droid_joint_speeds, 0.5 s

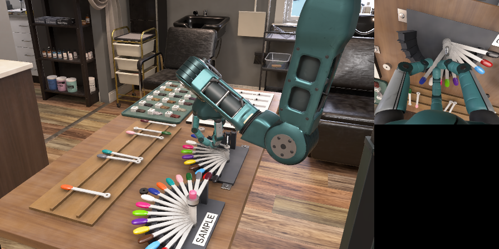R joints 26 0 119 -51 -109 -109, 293 -212 957, -3 -13 -99, 46 88 -12, 8, tips 0 -18 153, 8 5 150, -9 5 150. Torso joints 790. Base. Camera 208 641 1401, 16 -90 -42, -98 -18 0

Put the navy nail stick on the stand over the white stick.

[0.00, 0.00, 0.00, 0.00, 0.00, 0.00, 0.83, 0.000, -0.014, 0.001, 0.020, 0.011, 0.003, -0.018, 0.009, 0.002, 0.000, 0.000, 0.000, 0.000]
